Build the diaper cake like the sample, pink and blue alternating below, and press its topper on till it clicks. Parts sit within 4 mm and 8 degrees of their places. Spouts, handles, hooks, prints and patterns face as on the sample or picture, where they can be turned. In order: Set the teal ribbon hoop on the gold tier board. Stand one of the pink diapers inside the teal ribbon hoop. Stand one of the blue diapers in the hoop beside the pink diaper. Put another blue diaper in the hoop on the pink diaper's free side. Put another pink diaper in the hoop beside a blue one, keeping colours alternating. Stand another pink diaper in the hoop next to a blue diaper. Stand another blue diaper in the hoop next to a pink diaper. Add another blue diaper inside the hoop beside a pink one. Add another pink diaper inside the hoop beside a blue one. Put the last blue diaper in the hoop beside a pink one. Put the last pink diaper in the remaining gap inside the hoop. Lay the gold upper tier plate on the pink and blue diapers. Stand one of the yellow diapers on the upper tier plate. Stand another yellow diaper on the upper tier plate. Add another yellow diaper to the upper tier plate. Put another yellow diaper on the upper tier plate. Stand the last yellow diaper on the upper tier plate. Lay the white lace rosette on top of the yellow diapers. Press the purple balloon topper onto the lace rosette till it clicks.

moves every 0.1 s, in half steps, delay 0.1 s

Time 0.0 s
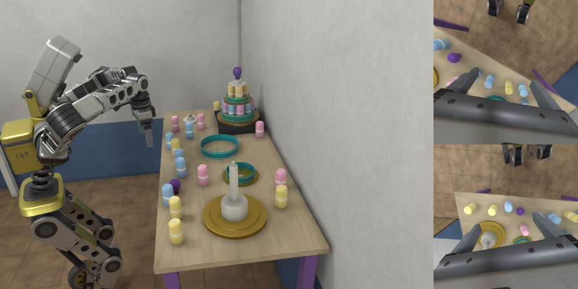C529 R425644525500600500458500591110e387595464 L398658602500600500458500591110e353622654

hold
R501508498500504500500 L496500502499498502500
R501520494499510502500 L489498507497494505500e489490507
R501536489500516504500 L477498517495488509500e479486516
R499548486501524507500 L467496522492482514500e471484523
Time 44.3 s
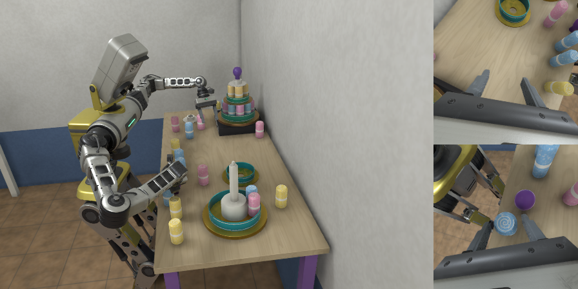C529 R436708533467576555586500551050e415659442 L479689659522584450408500461068e396646691

R500484500 L471500596503492502500
R500466500500502500500 L471500596503494502500
R503448499500508500500 L471502596503494502500e485506498
R506430497500512500500 L471502596502494501500e494508499
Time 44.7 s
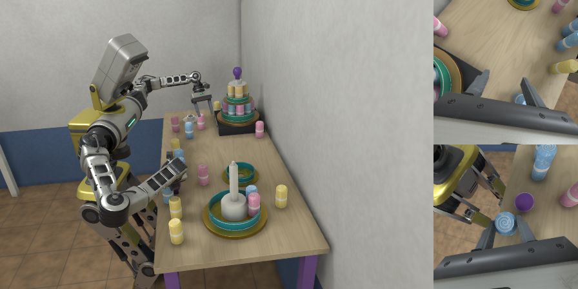C529 R436703533468576556587500550044e415657442 L472690681523585453410500456068e390647691

R516416488500516500500 L471502596502494501500e498504499
R527412476500522500500 L472504594503492502500e504498500
R541422461500522500500 L475510585503494502500e509494500
R554438445500522500500 L479514569504496500500e512494502
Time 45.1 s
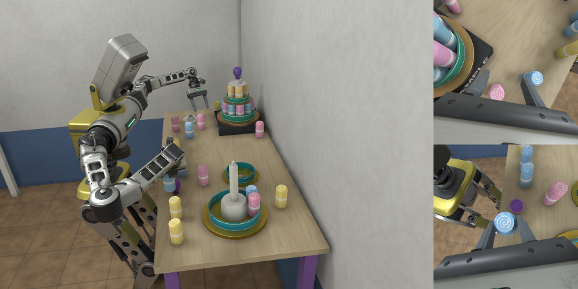C529 R440685529476577559593500537044e411650439 L466690702525586455413500451068e389648691

R566458436502522501500 L489522544502496501500e512502500
R571474432502522501500 L494526522e507504499
R575484432500522500500 L500526509e503500499
R578488436500522500500 L499522502502500501500
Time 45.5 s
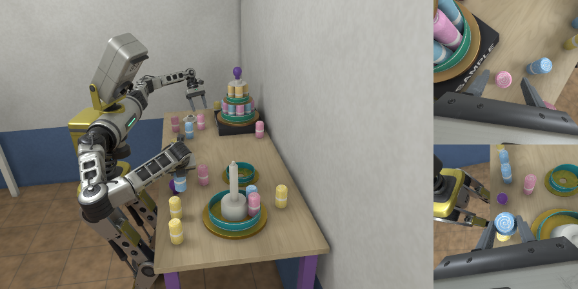C529 R455676515486576563598500521044e406646437 L463695710526586456414500449068e392648691

R584488442500522500500
R590490450498522499500 L500502500
R596488460498522499500
R598488468500522500500
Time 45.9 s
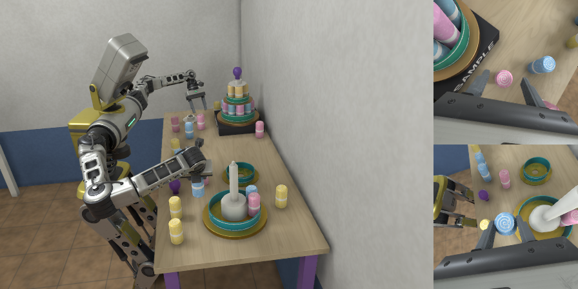C529 R474674503497576564600500504044e410645438 L463697710525587457414500449068e392648691

R602490478500524500500
R603490485498524499500e561486535
R603490492498522499500
R603492496498522499500
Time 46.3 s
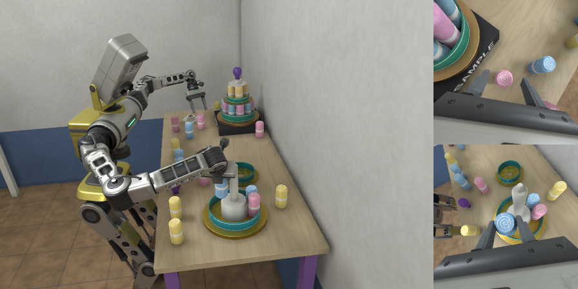C529 R496671498508576564599501487044e422644444 L463697710525587457414500449068e392648691

R596498497498520499500
R584504497499518497500
R558512499499514497500
R532520500498510499500
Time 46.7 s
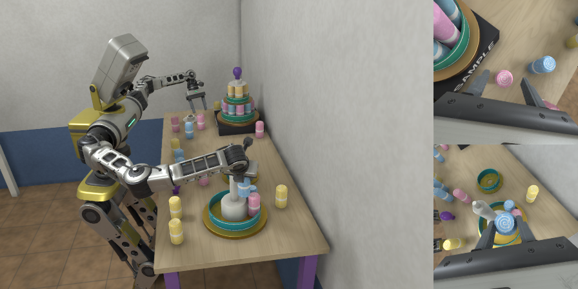C529 R516671497517576562596500473044e435642455 L463697710525587457414500449068e392648691

R513524501
R503520502
R502512501
hold
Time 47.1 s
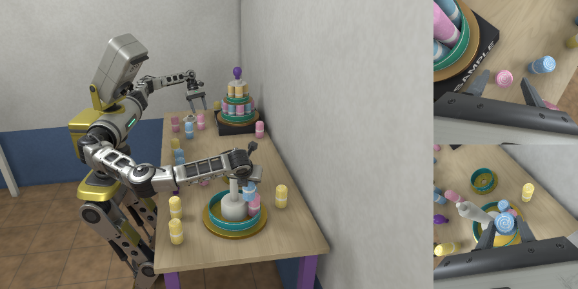C529 R518675497519577561596500470044e437643457 L463697710525587457414500449068e392648691

hold
hold
R500508500
R500518500
R498526499
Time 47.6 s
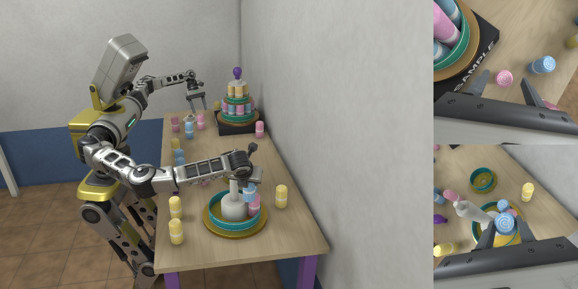C529 R519677497519577561595500470044e437644458 L463697710525587457414500449068e392648691

R498532499
R500540500
R500550500
R500554500
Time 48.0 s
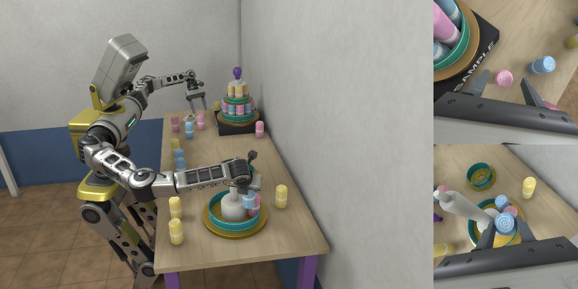C529 R518685497519577561596500470044e436647457 L463697710525587457414500449068e392648691

R500554500
R499552502
R499548502
R500538500
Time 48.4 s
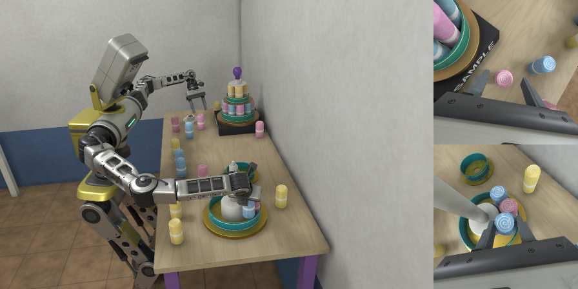C529 R518696497519577561596500470044e436653458 L463697710525587457414500449068e392648691

R501526498
R501518498
R500512500
R499506502
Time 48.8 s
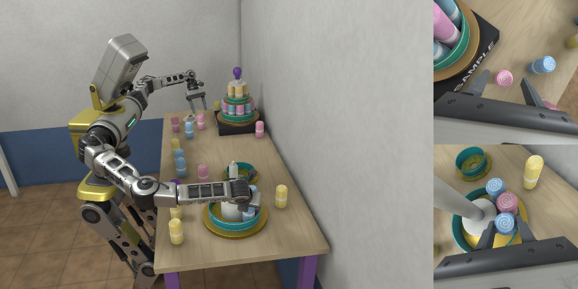C529 R518702497519577561596500470044e436656459 L463697710525587457414500449068e392648691

hold
hold
hold
R500502500500500500507 L501512498
R500500500 L501524498
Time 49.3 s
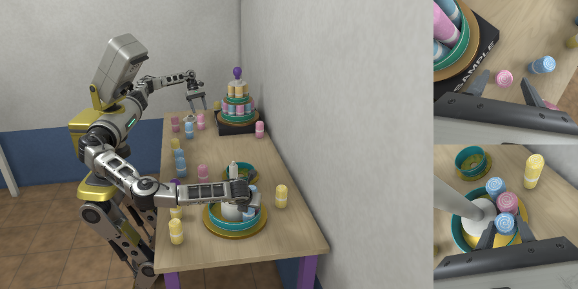C529 R518702497519577561596500470044e436656459 L463697710525587457414500449068e392648691

R500488500 L501532498
R500472500 L501536498
R501458498 L501532498
R498450499 L500526500
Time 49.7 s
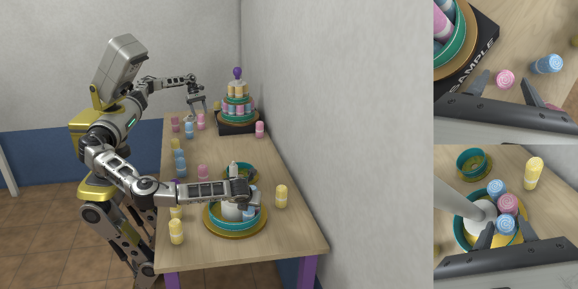C529 R518700497519577561596500470051e436655458 L464704710525587457414500449068e392648691

R483448497 L500520500
R469450494 L499514502500498500473
R464462491e469482466 L500506500
R465478492e468488471 L500500500
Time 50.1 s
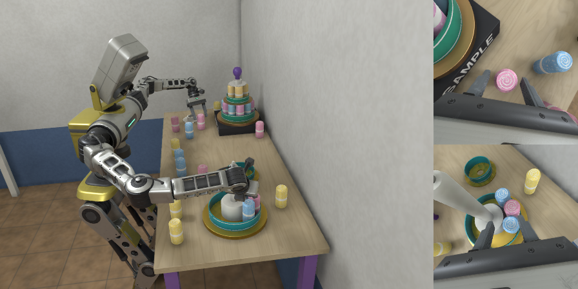C529 R515689496519577561595500470051e433650454 L464708710525587457414500449050e393648691

R473488494e480492479 L500484500
R483494497 L501468498
R492496498 L503456486
L510452466
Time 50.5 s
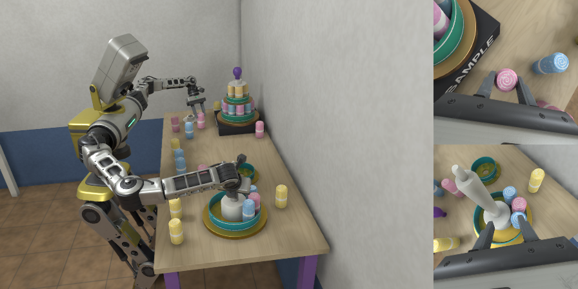C529 R509685495519577561595500470051e427648449 L464705710526587457414500449044e392648691

R500500500502500501500 L517458441
L522466416
L527474403
L529480399e494504499
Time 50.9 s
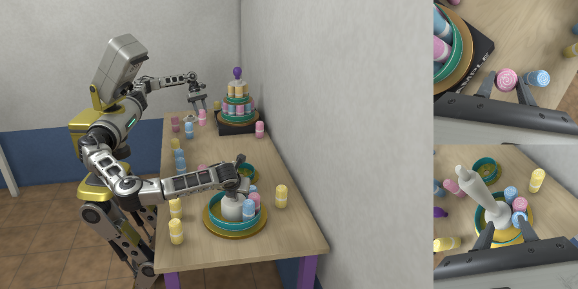C529 R509685495519576562595500470051e427648449 L467696697525587457414500449044e388648691

L528484398e504504500
L528484398e509502500
L528484398
L530484398
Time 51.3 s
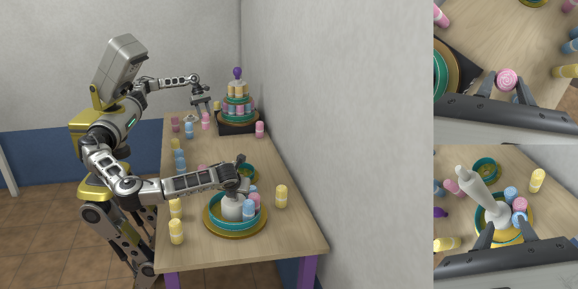C529 R509685495519576562595500470051e427648449 L473692675525587457414500449044e388648691

L528486398
L528484398
L528484398
L529484399
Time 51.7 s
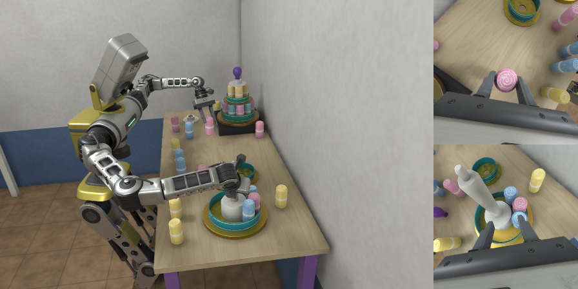C529 R509685495519576562595500470051e427648449 L480689652525587457414500449044e395645691

L529484399
L529484399
L528484398
L528484398
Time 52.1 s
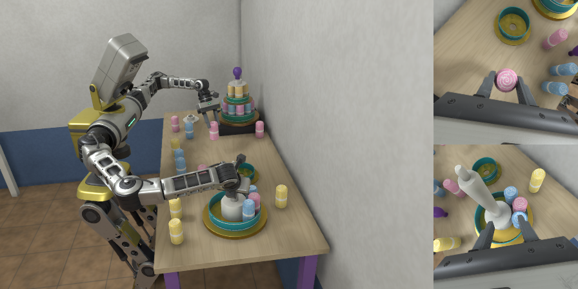C529 R509685495519576562595500470051e427648449 L486685630525587457414500449044e410641690

L528484398e585472468
L528484398
L529482399
L529484399
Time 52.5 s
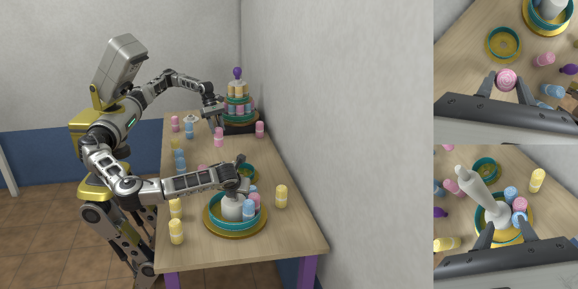C529 R509685495519576562595500470051e427648449 L492682607525587457414500449044e429635683

L529484399
L528484398e572468433
L528484398
L528482398
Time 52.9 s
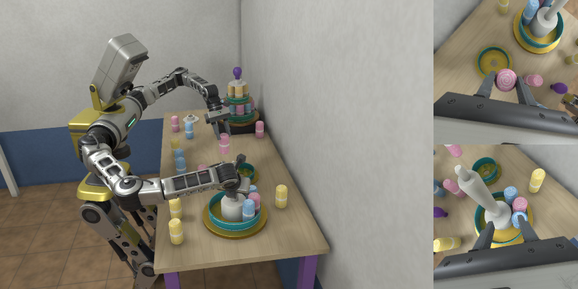C529 R509685495519576562595500470051e427648449 L499678585525587457414500449044e447629669

L528484398
L529484399
L529484399
L528484398
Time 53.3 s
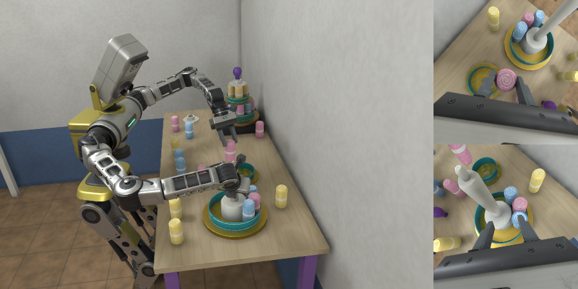C529 R509685495519576562595500470051e427648449 L505675562525587457414500449044e460625650

L528484398
L528486401e522492400
L527490407e514494402
L524496417
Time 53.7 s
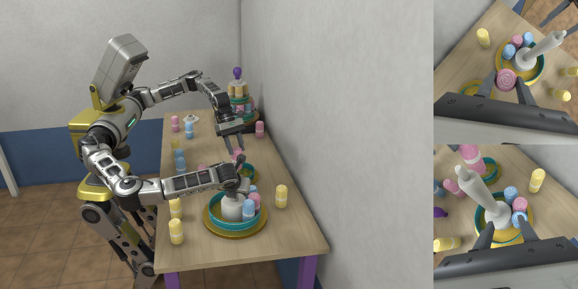C529 R509685495519576562595500470051e427648449 L511672539525587457414499449044e467623628

L519510442
L512518467
L507520488
L502520497
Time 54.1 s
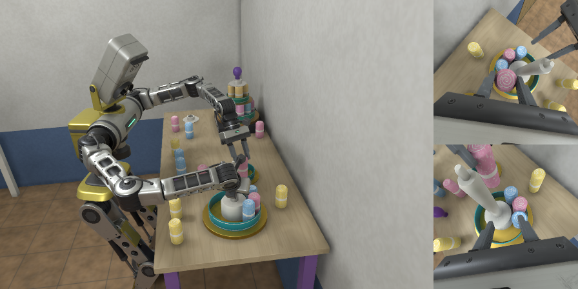C529 R509685495519576562595500470051e427648449 L515673526525587457414500449044e468625613

hold
L501504503
hold
hold
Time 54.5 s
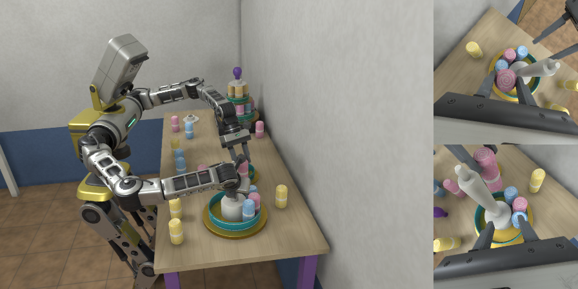C529 R509685495519576562595500470051e427648449 L515676525525587457414500449044e468627613

hold
L500508500
L500518500
L500526500
L500530500
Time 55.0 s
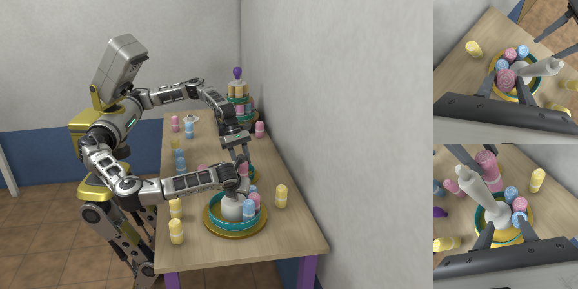C529 R509685495519576562595500470051e427648449 L515678525526587457414500449044e469627613

L500538500
L500548500
L500552500498500499500
L500552500
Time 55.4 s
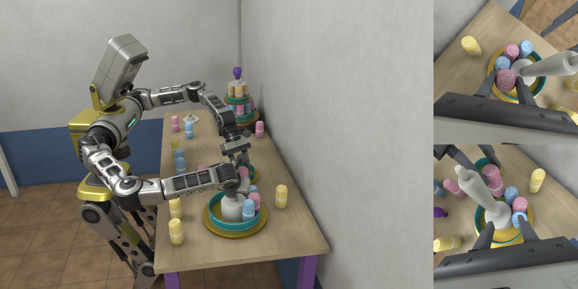C529 R509685495519576562595500470051e427648449 L515686525526587457414500449044e469631613

L500550500
L500548500
L499538502
L500524500
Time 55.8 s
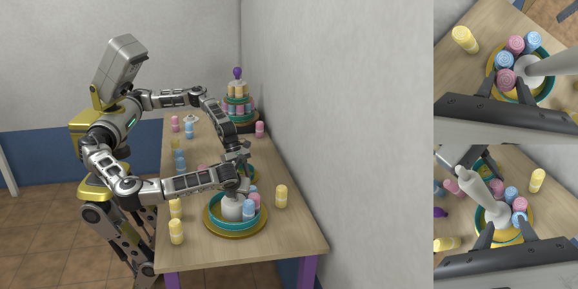C529 R509685495519576562595500470051e427648449 L515698525526586456414500449044e470637613

L500516500
L500512500
hold
L500502500
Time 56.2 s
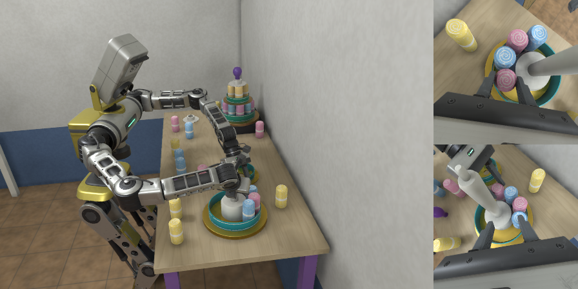C529 R509685495519576562595500470051e427648449 L515702525526586456414500449044e470640613

hold
hold
L500500500500500500507
hold
hold
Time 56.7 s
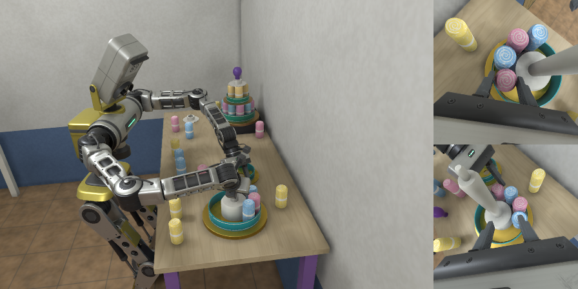C529 R509685495519576562595500470051e427648449 L515702525526586456414500449051e470640613

hold
L500492500
L500476500
L501460503
L499450506
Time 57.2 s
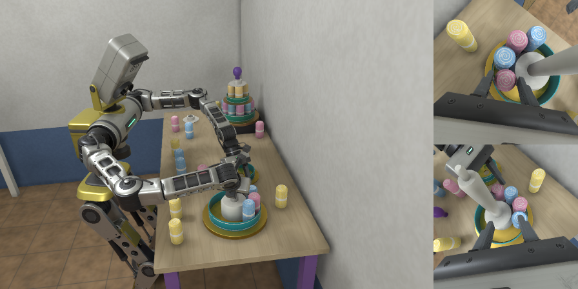C529 R509685495519576562595500470051e427648449 L515700525526586456414500449051e470639613

R497492501498502499517 L491454520502500501517
R492478502496504500500 L480464544503500502500
R476470510495506502500 L470476568502498504500
R451474521491508504500 L464486588502498504500e487468584
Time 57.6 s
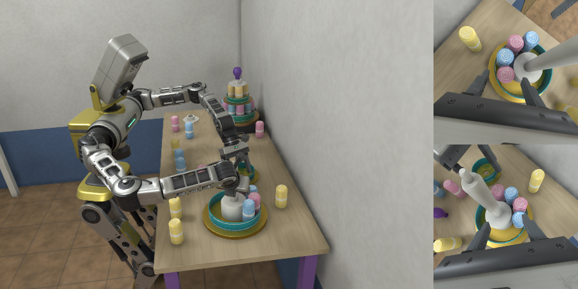C529 R508683495520577560595500469068e426647448 L513690530526587457414500449068e469633619

R430488534488510505500 L459494596505498503500e480474592
R421500547488512505500 L456498597e475488594
R423512562488512505500 L459502596505500503500e469494591
R436514576487512506500 L459504596505498503500e463492585
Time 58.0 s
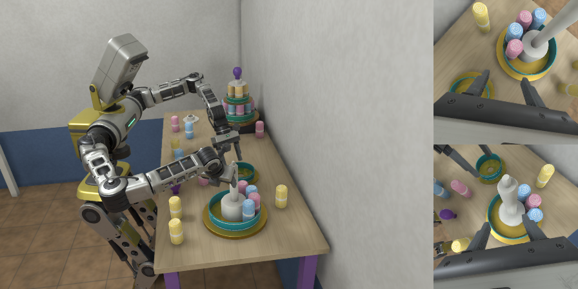C529 R494680502522582552592500462068e418644442 L504688551525588460415500447068e465628639

R451516587489514507500 L458504598505498503500
R460516595489514507500 L458502598504498505500
R468514597489514507500 L458502598504498505500
R474516598489514507500 L458504598505500503500
